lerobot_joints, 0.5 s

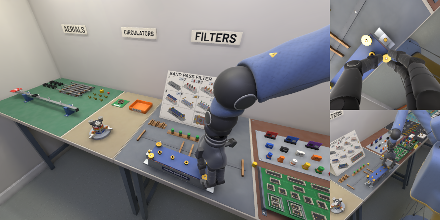R joints 125 19 -114 139 -58 14 -8, 469 -14 85, 0 1 -100, -83 -56 0, 11, tips 0 -17 176, 15 16 178, -15 17 178. Torso joints 595. Camera 140 24 577, 78 27 -57, 32 -95 0
{"j1.pos": 125.4, "j2.pos": 19.3, "j3.pos": -113.8, "j4.pos": 138.6, "j5.pos": -58.1, "j6.pos": 14.0, "j7.pos": -7.8, "grip.pos": 7, "thumb_x.pos": 0.0, "thumb_y.pos": -16.8, "thumb_z.pos": 176.1, "index_x.pos": 15.2, "index_y.pos": 16.4, "index_z.pos": 177.9, "middle_x.pos": -15.2, "middle_y.pos": 16.7, "middle_z.pos": 177.8, "t1.pos": 595.1}

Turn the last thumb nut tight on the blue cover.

{"j1.pos": 125.1, "j2.pos": 19.9, "j3.pos": -113.1, "j4.pos": 138.7, "j5.pos": -58.9, "j6.pos": 14.0, "j7.pos": 47.3, "grip.pos": 0, "thumb_x.pos": 0.0, "thumb_y.pos": -3.3, "thumb_z.pos": 170.3, "index_x.pos": 15.2, "index_y.pos": 5.4, "index_z.pos": 173.7, "middle_x.pos": -15.2, "middle_y.pos": 5.8, "middle_z.pos": 173.7, "t1.pos": 595.0}
